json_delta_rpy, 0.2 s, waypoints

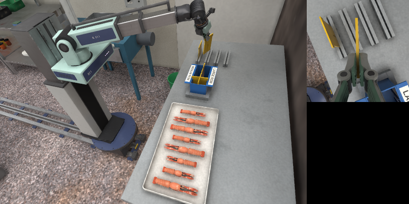R 764 309 212, 15 45 -88, 93 -36 -3, 3. Base. Camera 929 -712 799, -35 59 -73, 92 37 -15

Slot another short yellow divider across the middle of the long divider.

{"arm": {"position": {"x": -4.8, "y": -57.1, "z": 20.0}, "rotation": {"roll": -2.8, "pitch": -0.2, "yaw": -21.5}, "grip": 0.00}}
